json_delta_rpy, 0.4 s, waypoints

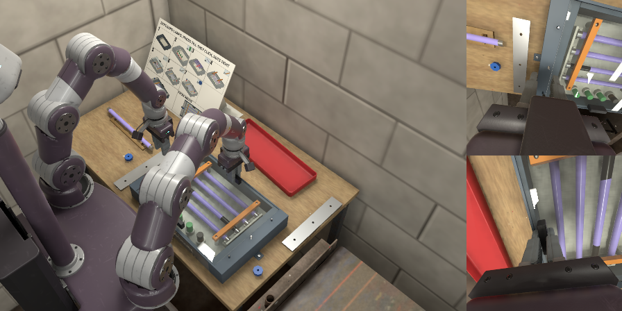R 511 7 69, 0 0 -100, -100 -2 0, 14. L 387 215 135, 0 -1 -100, 2 -100 1, 27. Base. Camera -128 -682 1241, 45 48 -75, 73 -68 -1

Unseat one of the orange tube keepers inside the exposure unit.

{"right": {"position": {"x": 0.4, "y": -0.3, "z": 10.0}, "rotation": {"roll": 0.0, "pitch": -0.1, "yaw": 0.0}, "grip": 0.08}, "left": {"position": {"x": 0.0, "y": -0.1, "z": 0.0}}}
